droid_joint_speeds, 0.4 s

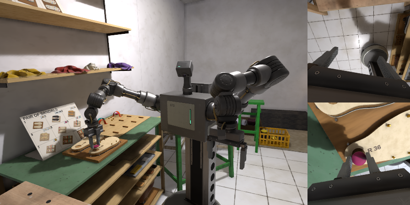R joints -60 147 56 89 -74 24 42, 572 -327 72, 0 0 -100, -99 -17 0, 38. L joints -25 137 29 105 -72 38 134, 456 439 191, 0 0 -100, 0 -100 0, 110. Torso joints 613. Base. Camera 1096 708 568, -70 -68 -22, -69 72 -5

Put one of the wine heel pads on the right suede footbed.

[-0.03, 0.00, -0.05, 0.03, 0.09, -0.04, 0.04, 0.75, 0.01, 0.00, 0.00, 0.00, -0.01, 0.01, -0.01, 0.00, -0.003, 0.000, 0.000, 0.000]
